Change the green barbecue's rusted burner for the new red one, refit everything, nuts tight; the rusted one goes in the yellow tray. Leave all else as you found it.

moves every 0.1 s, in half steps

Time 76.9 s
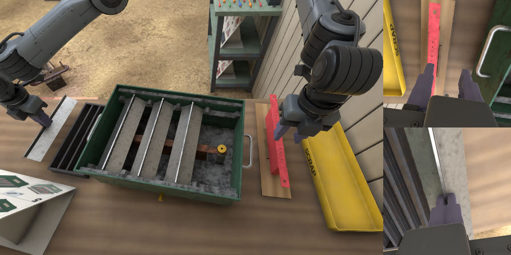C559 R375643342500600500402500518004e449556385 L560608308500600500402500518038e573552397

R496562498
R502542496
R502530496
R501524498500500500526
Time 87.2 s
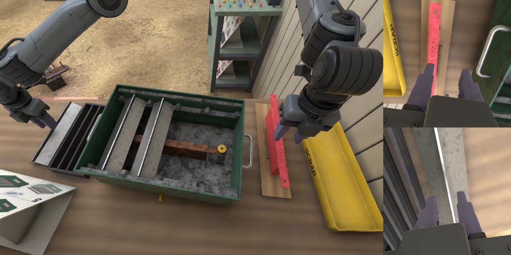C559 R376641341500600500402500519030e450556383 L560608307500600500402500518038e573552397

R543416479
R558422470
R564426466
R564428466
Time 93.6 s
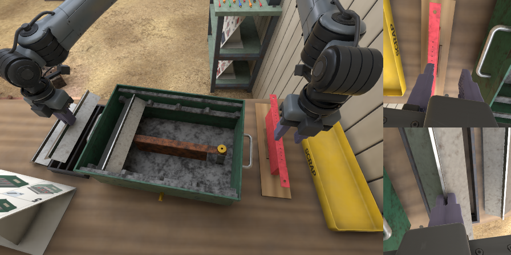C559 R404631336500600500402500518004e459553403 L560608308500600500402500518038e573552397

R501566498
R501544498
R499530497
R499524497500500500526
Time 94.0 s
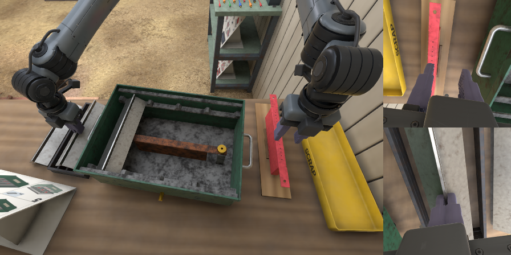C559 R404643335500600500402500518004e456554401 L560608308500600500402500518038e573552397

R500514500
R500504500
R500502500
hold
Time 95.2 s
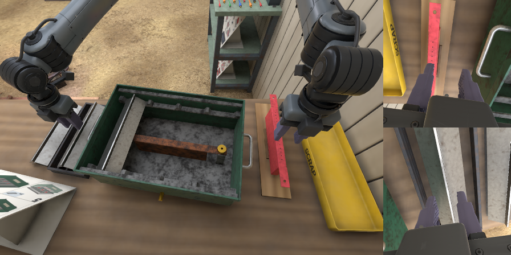C559 R404632335500600500402500518030e459553403 L560608308500600500402500518038e573552397

R500406489
R505404483
R514410477
R540432471
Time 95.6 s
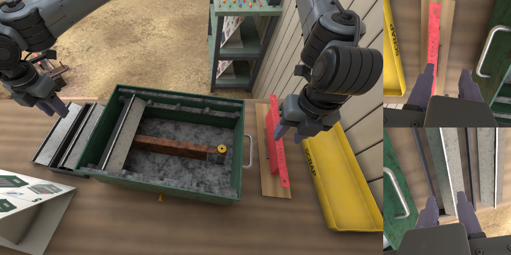C559 R406611332500600500402500518030e462553403 L560608308500600500402500518038e573552397

R567458469
R586482470
R591496473
R593502473
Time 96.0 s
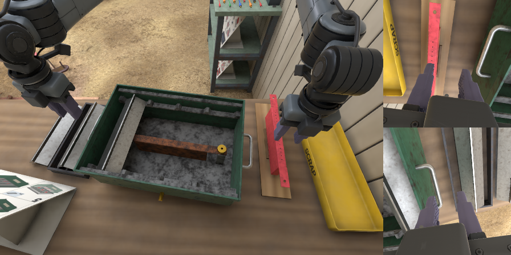C559 R423605325499600500402499518030e458552409 L560608308500600500402500518038e573552397

R594502472
R589502474
R582502475
R564502481
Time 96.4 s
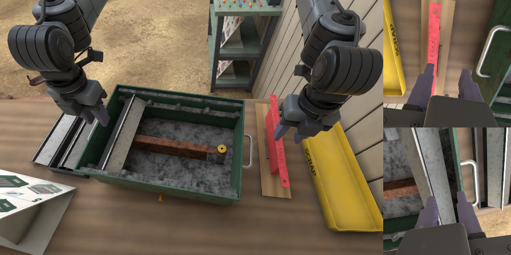C559 R442605320499600500402499518030e450552410 L560608308500600500402500518038e573552397

R542502487
R520502493
hold
hold
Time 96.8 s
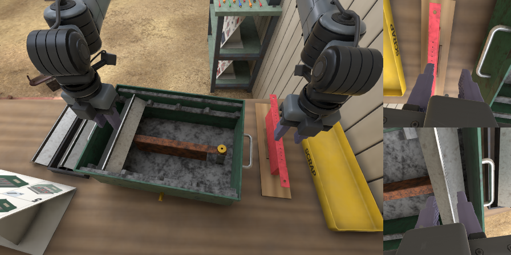C559 R448606318500600500402500519030e448553408 L560608308500600500402500519038e573552397

hold
R502520512
R504540521
R505550526
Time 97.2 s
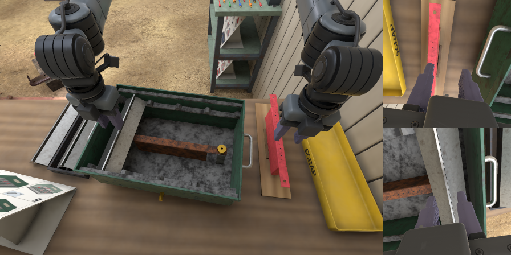C559 R449610320500600500402500519030e448552411 L560608308500600500402500518038e573552397

R504550521
R504544512
R500536504500500500470
R500522500
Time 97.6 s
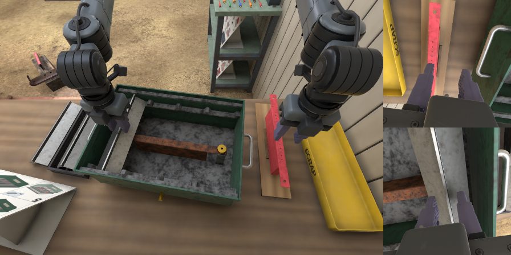C559 R449620323500600500402500518030e446552413 L560608308500600500402500518038e573552397

R500508500
hold
hold
hold
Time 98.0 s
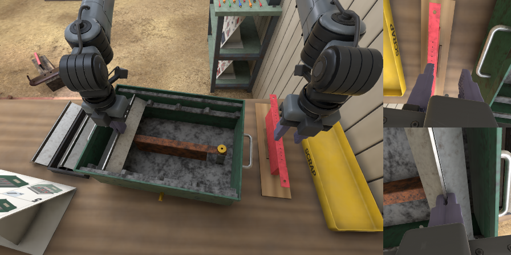C559 R449621323500600500402500518004e446552413 L560608308500600500402500518038e573552397

hold
hold
R500478500
R498452499
R488430502
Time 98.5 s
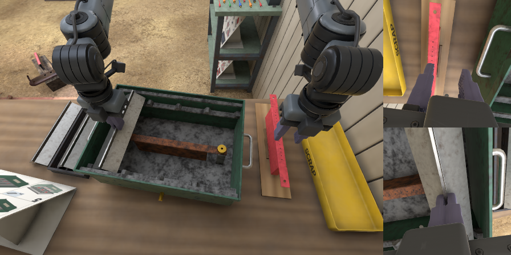C559 R449614323500600500402500519004e447551413 L560608308500600500402500518038e573552397

R472420506
R439444512
R411478517
R398494523
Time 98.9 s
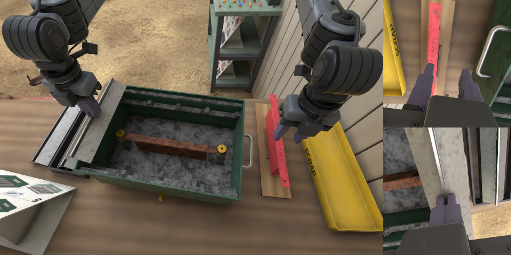C559 R437605326500600500402500518004e455551415 L560608308500600500402500518038e573552397

R393498523
R393500523
R398504523
R413530523
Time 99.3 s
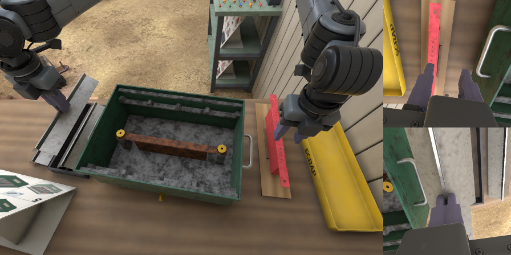C559 R411606332501600500402501518004e463552407 L560608308500600500402500518038e573552397

R431560519
R462584515
R487596510
R498596506
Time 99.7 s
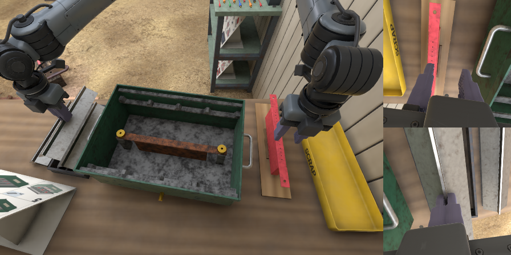C559 R404626336500600500402500519004e462553403 L560608308500600500402500518038e573552397

R499586502
R499562497
R499540497
R501528498
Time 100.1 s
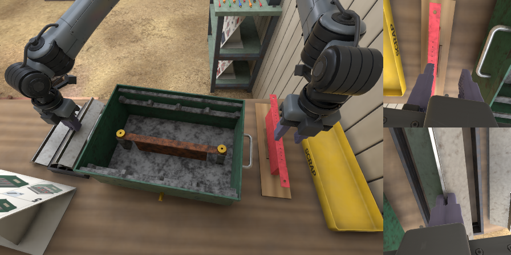C559 R404639335500600500402500519004e458554402 L560608308500600500402500518038e573552397

R500524500500500500526
R500516500
hold
R500502500
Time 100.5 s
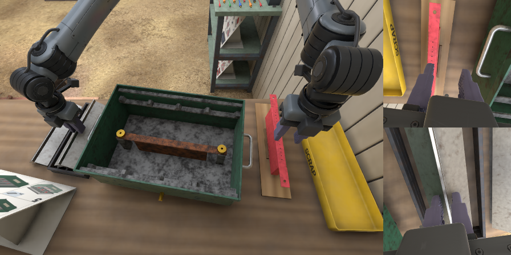C559 R404641335500600500402500519023e457554402 L560608308500600500402500518038e573552397

R500502500
hold
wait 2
R500478500 L488488493
R500454500 L471478486
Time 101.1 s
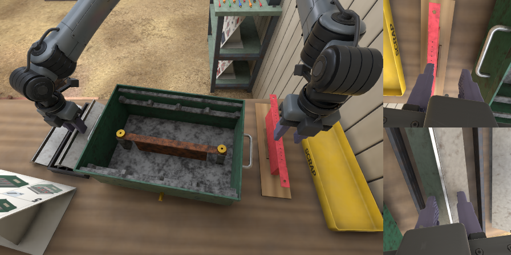C559 R404640335500600500402500519030e457554402 L559607307500600500402500518038e573553396

R500430500 L445484491
R500414500 L420494504
R501404498 L407500511
R505402493 L403500510
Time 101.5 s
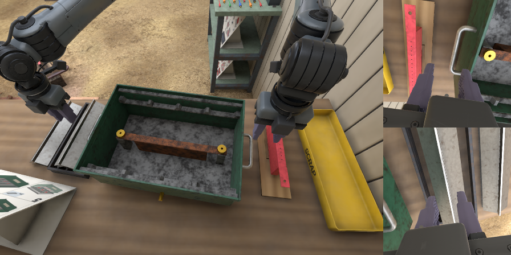C559 R404621335500600500402500519030e462553404 L543605307501600500402500519038e577554391

R523408486 L403502510
R544422481500500500508 L407510510
R571456479 L434538508
R592486477 L465564505499500502500
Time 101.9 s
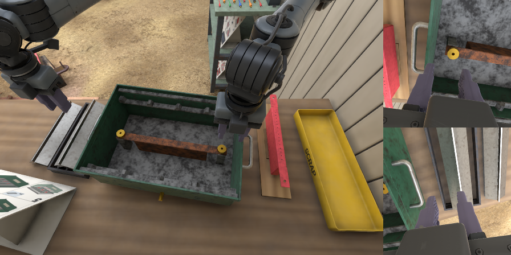C559 R411605332499600499402499519030e463551408 L526607309501600500402501519038e577555382

R600498476 L486560503
R600500476501500498500 L496544500
R602502477 L498522499
R598510477 L502506501
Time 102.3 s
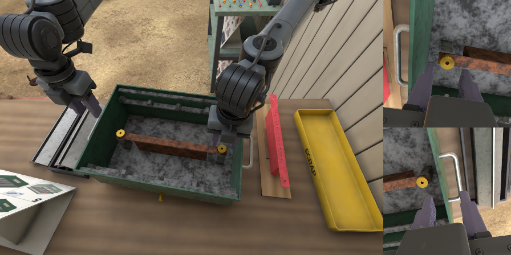C559 R436605326499600500402499519038e454550415 L523619309500600500402500518038e576555382

R571540484
R541566491
R519564497 L500500500
R507546499
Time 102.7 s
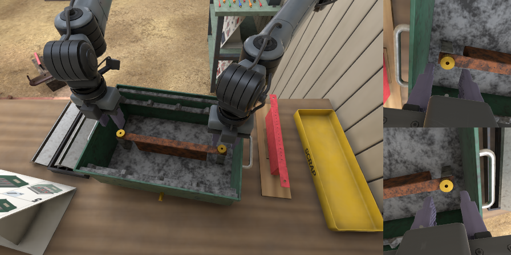C559 R446616324500600500402500519038e448551414 L523619309500600500402500519038e576555382

R502524501
hold
R500500500
hold
hold
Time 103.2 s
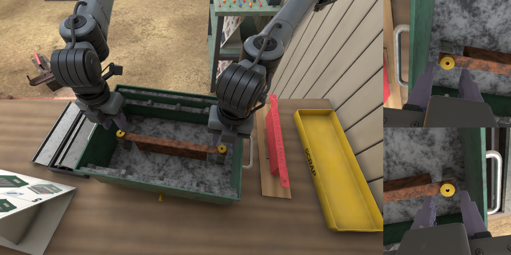C559 R447619324500600500402500519038e448551413 L523619309500600500402500519038e576555382

hold
R500516500 L500516500
R498532499 L500534500
R498538499 L499540502
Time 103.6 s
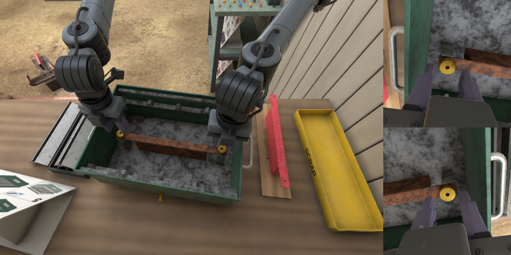C559 R446622324500600500402500519038e448551413 L523623309500600500402500519038e576555382

R500538500 L497536501
R500534500 L498532499
R500526500500508500500 L500528500500508500500
R500514500500546500500 L500516500500546500500
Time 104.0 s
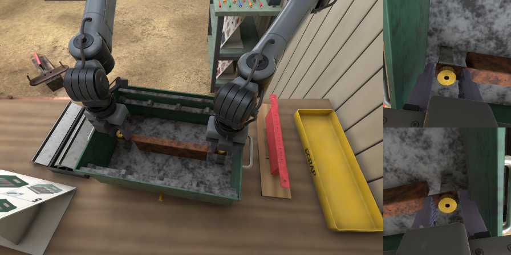C559 R446630324500600500403500526038e447552411 L522631310500600500403500526038e575555381

R500504500500586500500 L501504498500586500500
R501502498500602500500 L503500499500604500500
R500500500500604500500 L502500501500608500500
R500500500500604500500 L500500500500606500500
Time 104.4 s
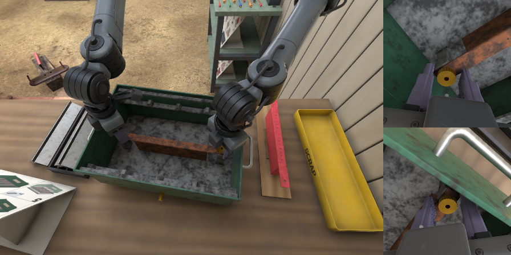C559 R446630324501600500441500581038e453552410 L523631310500600500442500582038e578555377

R500500500499604502500 L498500499500606500500
R500500500499606502500 L500500500502606501500
R500500500500606500500 L500500500502606501500
R500500500500604500500 L500500500500608500500
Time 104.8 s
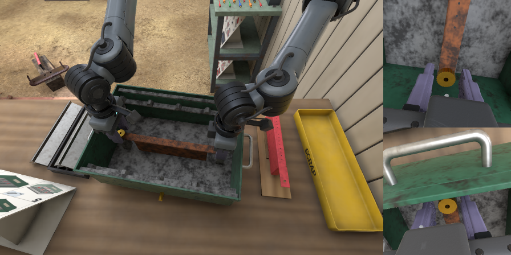C559 R446630324500600499529500596038e460552406 L522631310500600500531500595038e580555371

R500500500502596501500 L501498498500608500500
R500500500502560501500e515500485 L500500500500606500500
L498500499502606501500
L500500500503606499500
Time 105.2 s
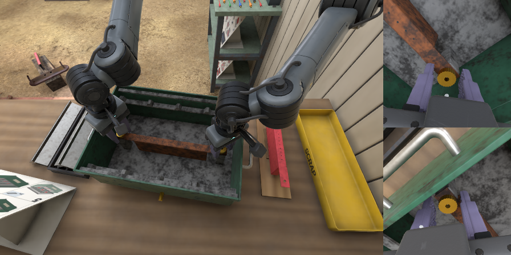C559 R446630324500600500562500579038e465552403 L522631310500600500587500550038e585553359

L500500500500606500500
R502500501 L500500500500606500500
L500500500502606501500e517478442
R500500500500500500500 L498500499502606501500
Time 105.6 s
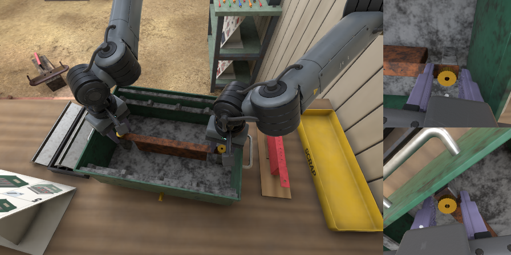C559 R446630324500600500561500579038e465552403 L522631309500600500592500460038e590548344

L500500500500606500500
L500500500500606500500
L500500500502606501500e505474457
L500500500502608501500
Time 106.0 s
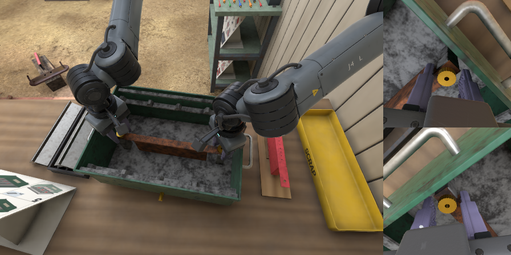C559 R446630324500600500561500579038e465552403 L522631309500600500533500405038e592542333

R500500500500500500462 L500500500500602500462
R500500500500506500500 L500500500500566500500
R500500500500510500500e499502502 L499500502500530500500
R499500502500508500500
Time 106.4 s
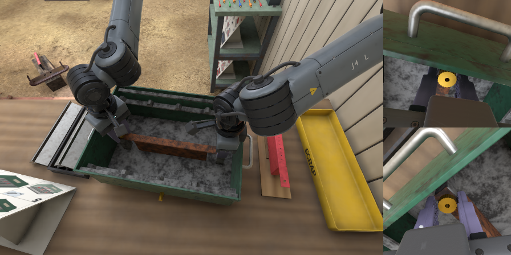C559 R447631324500600500565500576025e465552403 L523631309500600500490500401025e592538327

hold
L500498500
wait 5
L497496501
hold
hold
R500500500500454500500 L497496501502454501500
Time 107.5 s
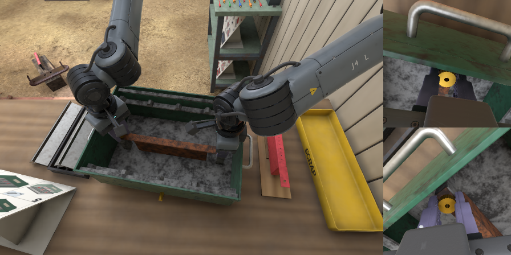C559 R446631324500600500562500579024e465552403 L523631309500600500495500400024e592538327

R498500499500408500500 L497496501502408501500e497526538
R498500499500394500500 L497496501500394500500
R498500499500390500500 L498496499500392500500
R498500499500390500500 L498496499500392500500e492526551
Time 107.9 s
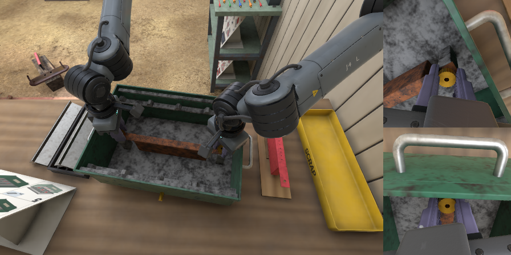C559 R447630324500600500484500599024e457552408 L523631310500600500569500428024e591543335

R498500499500392500500 L498496499499392502500
R498500499499392502500 L498496499499392502500
R498500499499390502500 L498496499500392500500
R499498497500390500500 L498496499500390500500e476528564
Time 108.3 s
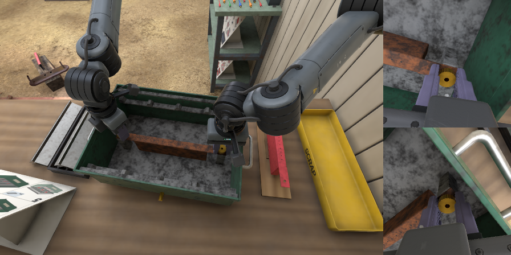C559 R446630324500600500416500555024e450552411 L522631310500600500600500503024e589549347

R499498497500392500500 L498496499500392500500
R499498497500392500500 L498496499500392500500
R499498497500392500500 L498496499500392500500
R501498498500392500500 L500496500500392500500
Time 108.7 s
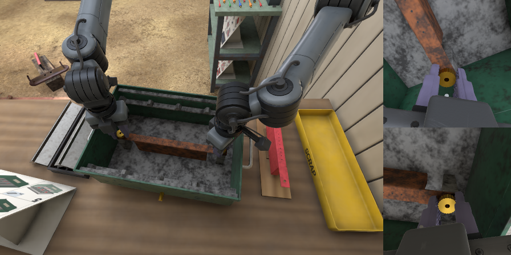C559 R446630324500600500403500475024e445552411 L522631310500600500565500576024e583554361

R501498498500392500500 L500496500500392500500
R501498498500392500500 L500496500500392500500
R501498498500392500500 L500496500500392500500
R501498498500394500500 L500496500499392502500
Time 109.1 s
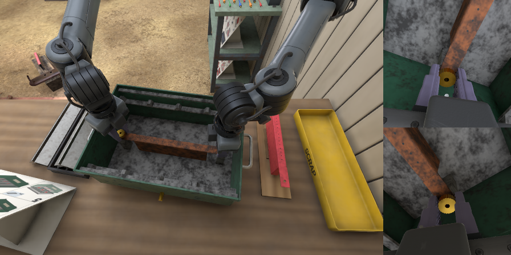C559 R446630324500600500454500411024e438553407 L522631309500600500487500599024e580555371

R501498498500394500500 L500496500499392502500
R503498499500392500500 L500496500500392500500
R503498499500392500500 L500496500500392500500
R503498499500394500500 L500496500500392500500
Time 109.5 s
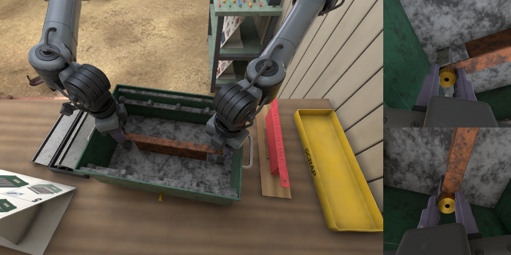C559 R446630324500600500535500406024e426552401 L522631309500600500418500557024e577555378

R503498499500394500500 L499496502500392500500
R503498499500394500500 L499496502500392500500
R502498501500394500500 L499496502500392500500
R502498501500394500500 L499496502500392500500
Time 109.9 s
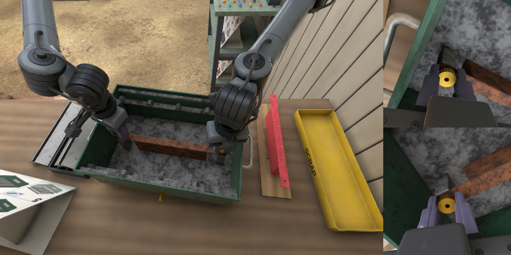C559 R446630323500600500593500463024e410547390 L523631309500600500403500477024e574555381

R502498501501394498500e452474459 L499496502500394500500
R502498501500392500500 L499496502500394500500
R500498500500392500500 L499496502500392500500
R500498500500394500500e469478464 L499496502500392500500
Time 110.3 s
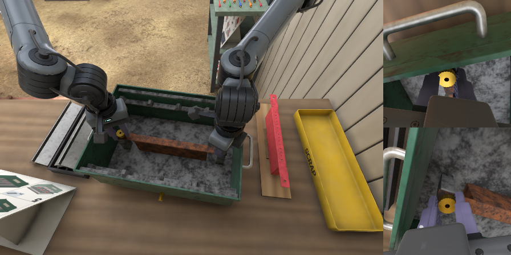C559 R446630323500600500590500544024e400541381 L523631309500600500451500413024e568555382

R500498500500394500500 L497496501500392500500
R500498500500392500500 L497496501499392502500
R500498500500400500510 L497496501499400502510
R498498499500434500500e492488484 L497496501500432500500
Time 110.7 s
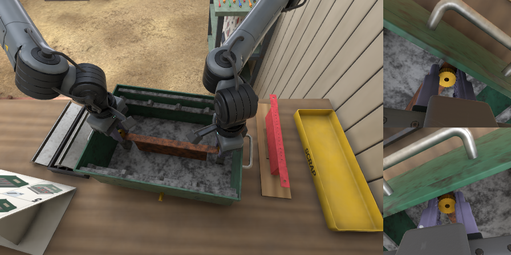C559 R447630324500600500540500591024e394536373 L523630309500600500519500402024e559555383

R498498499500470500500 L497496501500468500500
R500498500500490500500
R500500500500506500500 L500500500500506500500
R500500500500546500500 L501500498500546500500
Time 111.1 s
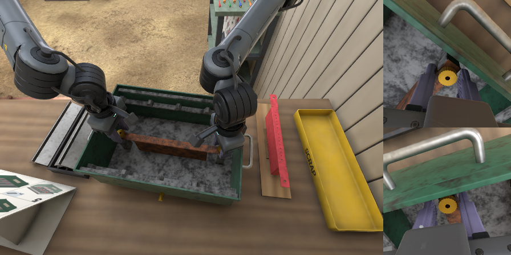C559 R446630324500600500529500596034e394535373 L522630310500600500531500405034e557554383

R500500500500588500500 L501500498500588500500
R502500501500606500500 L503500499500606500500
R502500501500608500500e531528536 L502500501500608500500
R500500500500608500500 L499500502500606500500
